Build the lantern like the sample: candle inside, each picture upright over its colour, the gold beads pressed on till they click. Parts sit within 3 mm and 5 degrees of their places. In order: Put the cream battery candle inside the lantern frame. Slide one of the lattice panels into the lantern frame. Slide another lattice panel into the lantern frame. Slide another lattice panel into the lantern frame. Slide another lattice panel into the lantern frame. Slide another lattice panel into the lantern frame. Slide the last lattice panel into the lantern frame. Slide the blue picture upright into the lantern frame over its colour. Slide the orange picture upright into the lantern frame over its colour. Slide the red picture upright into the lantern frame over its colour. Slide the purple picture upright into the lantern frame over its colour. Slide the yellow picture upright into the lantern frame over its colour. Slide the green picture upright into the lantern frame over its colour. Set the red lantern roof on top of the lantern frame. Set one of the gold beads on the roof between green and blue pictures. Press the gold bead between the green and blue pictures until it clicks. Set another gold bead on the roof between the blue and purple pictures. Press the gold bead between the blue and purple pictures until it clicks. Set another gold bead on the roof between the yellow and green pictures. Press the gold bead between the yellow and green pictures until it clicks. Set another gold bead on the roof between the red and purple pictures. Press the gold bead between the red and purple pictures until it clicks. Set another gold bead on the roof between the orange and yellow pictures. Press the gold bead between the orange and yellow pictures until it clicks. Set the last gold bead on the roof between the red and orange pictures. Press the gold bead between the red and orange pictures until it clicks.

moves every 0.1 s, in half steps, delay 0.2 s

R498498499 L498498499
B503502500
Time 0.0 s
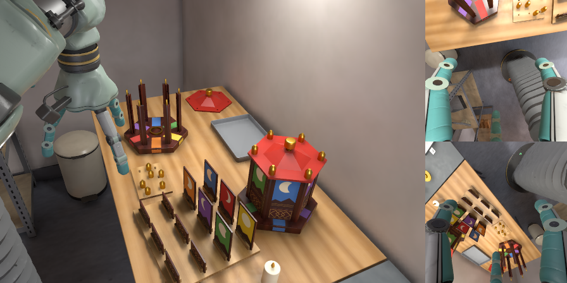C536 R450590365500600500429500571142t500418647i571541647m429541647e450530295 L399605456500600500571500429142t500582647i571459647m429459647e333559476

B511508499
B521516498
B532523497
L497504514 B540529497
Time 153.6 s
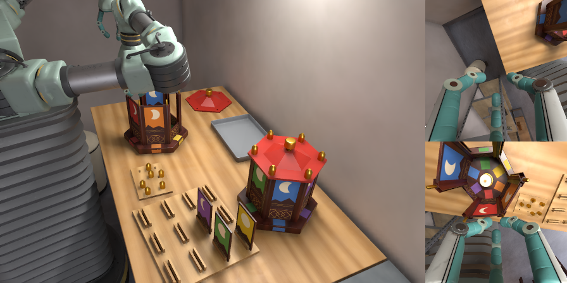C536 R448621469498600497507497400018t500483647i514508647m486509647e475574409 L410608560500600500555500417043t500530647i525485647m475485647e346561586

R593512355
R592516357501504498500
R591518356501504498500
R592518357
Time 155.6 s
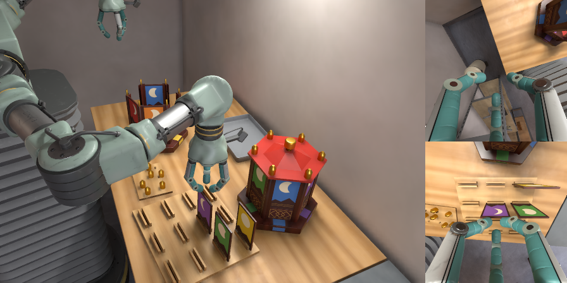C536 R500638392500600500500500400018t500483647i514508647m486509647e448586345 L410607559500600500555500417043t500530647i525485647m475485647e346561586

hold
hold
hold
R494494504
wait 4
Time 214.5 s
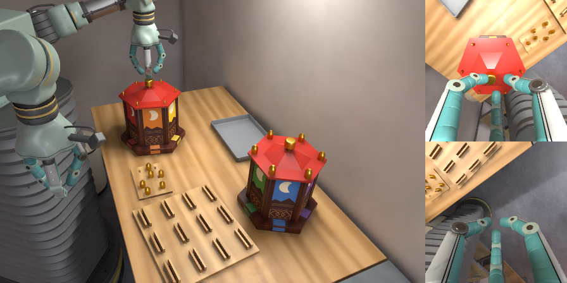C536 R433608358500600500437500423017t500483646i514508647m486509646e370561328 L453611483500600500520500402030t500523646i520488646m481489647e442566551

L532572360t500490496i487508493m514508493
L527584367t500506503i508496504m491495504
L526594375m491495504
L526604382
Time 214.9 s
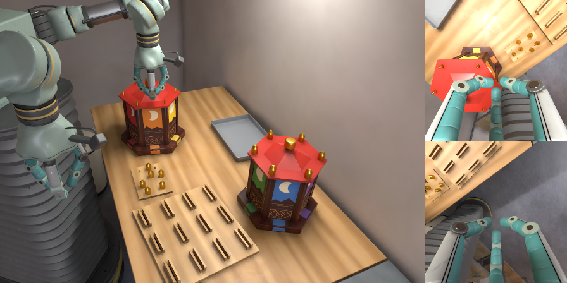C536 R433608357500600500437500422017t500483646i514508647m486509646e370561328 L459624458500600501520501402012t500517644i512494643m490494643e450571530

L526610382
L525614384
L526614386498500499500
L522606406
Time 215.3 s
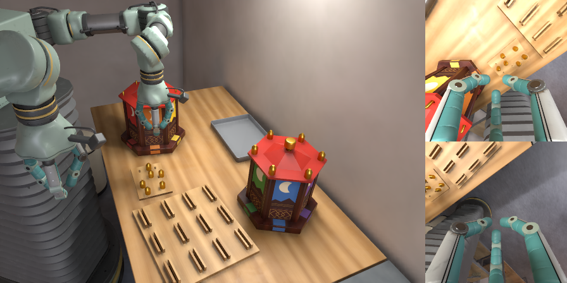C536 R433608358500600500437500423017t500483646i514508647m486509646e370561328 L463639441500600500520500402027t500522646i519490646m482489646e454582511

L517594430
L508574460
L504554482
L501534498
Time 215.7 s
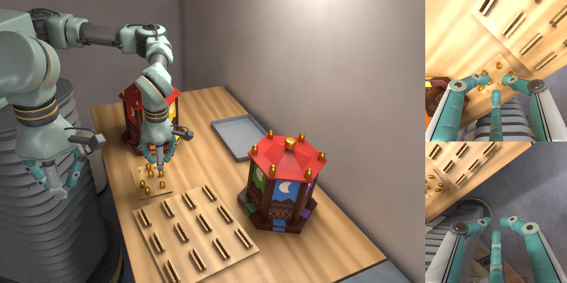C536 R433608357500600500437500423017t500483646i514508647m486509646e370561328 L466656427500600500520500402027t500522646i519489646m481489646e453592496

L499518502
L497506501500500500500
L497500501
hold
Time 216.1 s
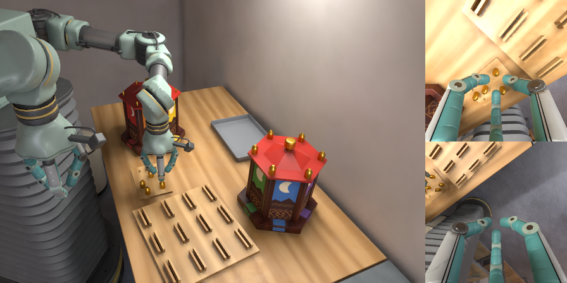C536 R433608358500600500437500422017t500483646i514508647m486509646e370561328 L467661426500600500520500402027t500522646i519489646m481489646e453595496

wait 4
L499496504
hold
hold
L501508504
L501522504
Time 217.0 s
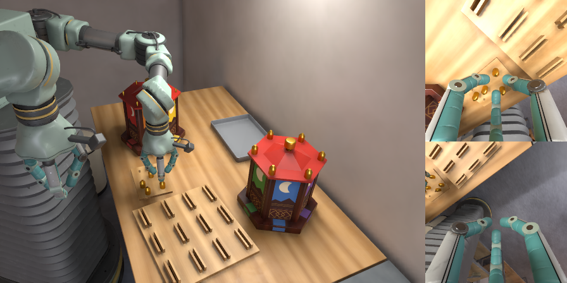C536 R433608357500600500437500423017t500483646i514508647m486509646e370561328 L467661426500600500520500402027t500522646i519489646m481489646e453595496

L503540503
L501548503t500496500i497501500m503502500
L501548503t500495500i496502500m504502500
L499538504
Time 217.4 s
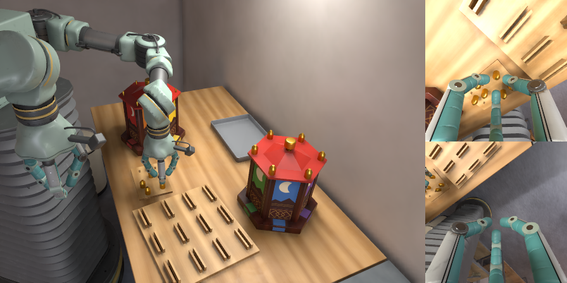C536 R433608357500600500437500423017t500483646i514508647m486509646e370561328 L467667427500600500520500402025t500520647i518490646m482490647e452599495

L499522504t500495500i496502500m504502500
Lt500497500i496502500m503502500
Lt500491496i489506495m511507494
L499498502t500482490i478513486m523513485
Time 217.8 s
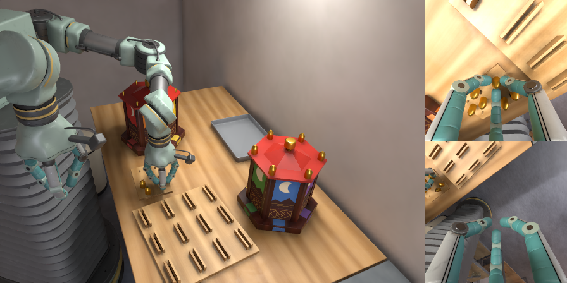C536 R433608357500600500437500423017t500483646i514508647m486509646e370561328 L467671427500600500520500402016t500515647i514492646m486492647e452602495

Lt500486492i483510489m518510488
Lt500488494i486508491m516509491
L499490502
L499478504t500488494i485508491
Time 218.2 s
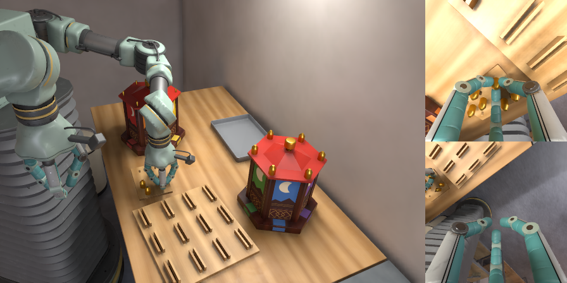C536 R433608357500600500437500423017t500483646i514508647m486509646e370561328 L467671427500600500520500402011t500513645i512493645m488493645e452602495

L498454506m516510490
L497424514e506462513
L494396534
L492378563
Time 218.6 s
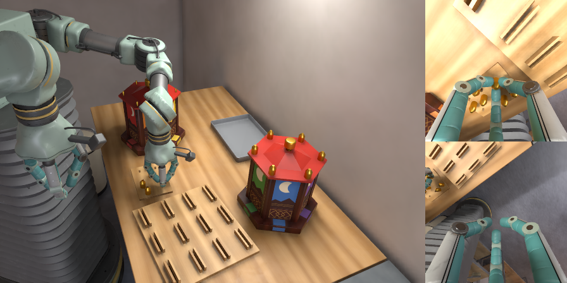C536 R433608357500600500437500423017t500483646i514508647m486509646e370561328 L467664427500600500520500402011t500513645i512493645m488493646e452598496

L489370590
L486368608
L484368615t500485492i482510488m519511487
L483370617t500484491i480511487m521513486
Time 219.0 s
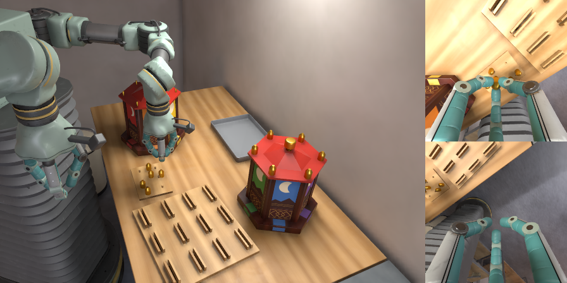C536 R433608358500600500437500423017t500483646i514508647m486509646e370561328 L466643441500600500520500402011t500513645i512493645m488493646e454586509

L483376617t500483490i479512485m522513484
L484388620
L484400626
L482410638t500482489i477512484m523514483
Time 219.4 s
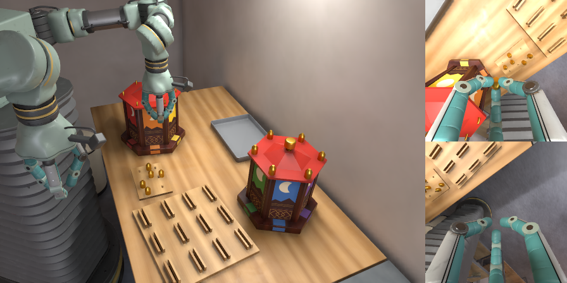C536 R433608357500600500437500423017t500483646i514508647m486509646e370561328 L464623460500600500520500402011t500513645i512494645m488493645e451573527

L482424649t500481489i476513483m524515482
L481442657t500480488i476513482e440482631
L480468661i475514482m525516481
L480494661
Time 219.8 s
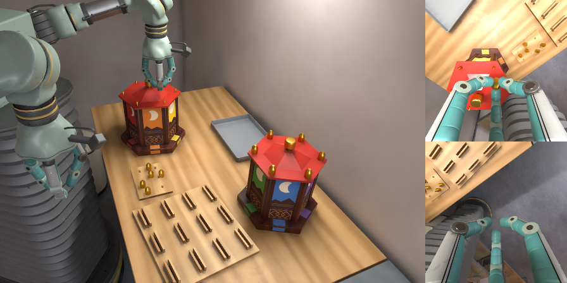C536 R433608358500600500437500423017t500483646i514508647m486509646e370561328 L461612484500600500520500402011t500513645i511494645m488493645e443565548

L481518646
L483536622t500482490i478512485m523514484
L486542584t500487493i483509490m518511489
L491540548
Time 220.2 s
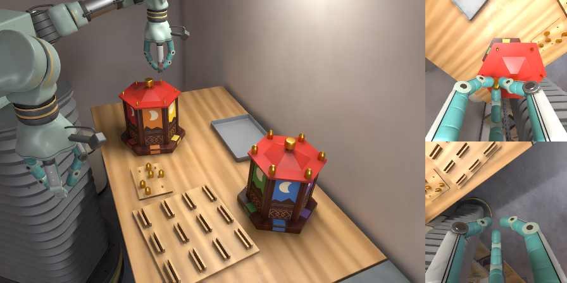C536 R433608358500600500437500423017t500483646i514508647m486509646e370561328 L459614505500600499520499402011t500513645i511494645m488493645e431569569

L495530519500500500500
L497520503i483509489
L498510499
hold
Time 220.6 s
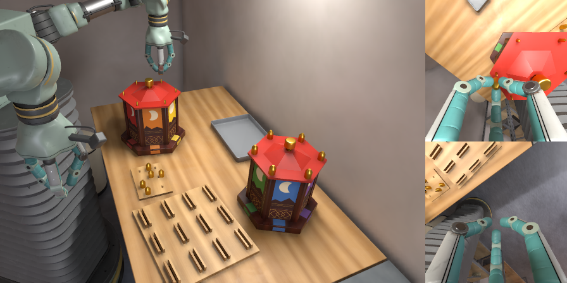C536 R433608358500600500437500423017t500483646i514508647m486509646e370561328 L458620511500600500520500402011t500513645i512493645m488493646e427573574

Li484509490m517511489
hold
hold
hold
hold
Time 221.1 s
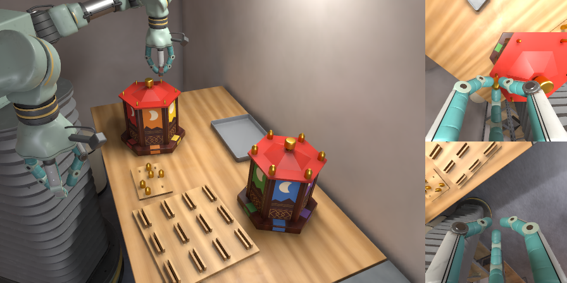C536 R433608358500600500437500423017t500483646i514508647m486509646e370561328 L458620511500600500520500402011t500513645i512493645m488493646e427573574

L497498497
hold
hold
L498498499
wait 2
L497500501
L497504501
L497506501
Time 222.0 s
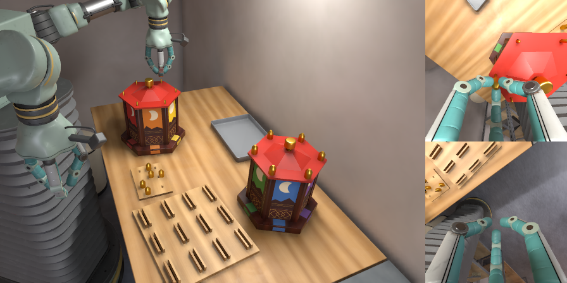C536 R433608358500600500437500423017t500483646i514508647m486509646e370561328 L458621511500600500520500402011t500513645i512493645m488493646e428573574

L497508501
L497510501
L497510501
L497510501
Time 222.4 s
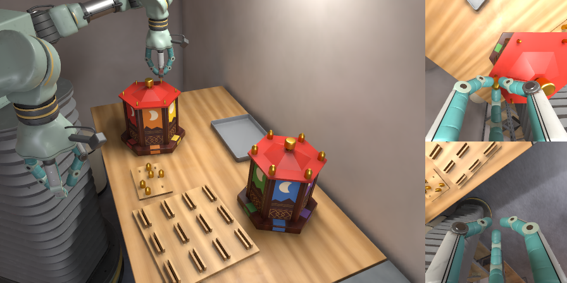C536 R433608358500600500437500423017t500483646i514508647m486509646e370561328 L458623511500600499520500402011t500513645i512493645m488493646e428574574

L498510499
L498510499t500488494
L498510499
L497510501
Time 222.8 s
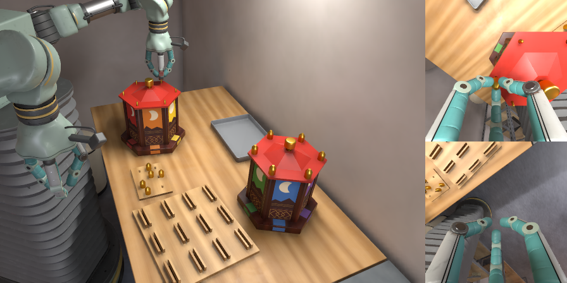C536 R433608358500600500437500423017t500483646i514508647m486509646e370561328 L458625511500600500520500402011t500513645i512494645m488493646e428575574

L497510501
L497508501i485508491m516510490
hold
hold
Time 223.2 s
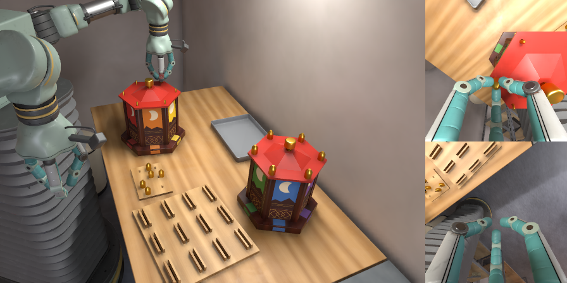C536 R433608358500600500437500423017t500483646i514508647m486509646e370561328 L458626511500600500520500402011t500513646i512494645m488493646e428576574

Lt500488494
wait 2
Lt500494497i492504496m508505496
Lt500499500i499500500m501500500
Lt500501500i501499500m499499500
Lt500503500i502499500m498499500
